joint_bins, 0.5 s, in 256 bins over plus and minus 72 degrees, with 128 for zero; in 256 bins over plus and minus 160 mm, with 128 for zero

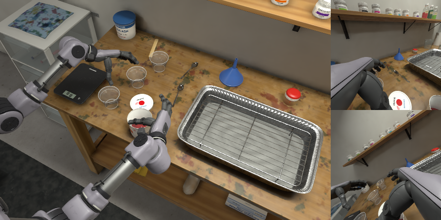R joints 6 -6 96 58 -51 9, 549 -38 1039, 12 94 -33, 99 -9 10, 96, tips 15 -27 116, 27 119 116, 5 120 117, -17 119 114, -42 114 94. L joints 19 0 92 27 -64 11, 615 162 1033, 12 -55 -83, -99 -5 -11, 96, tips 16 22 118, 27 -116 118, 5 -116 119, -17 -117 115, -42 -112 97. Torso joints 695. Base. Camera 185 -487 1811, 43 41 -80, 70 -72 0

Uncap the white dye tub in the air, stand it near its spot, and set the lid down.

done
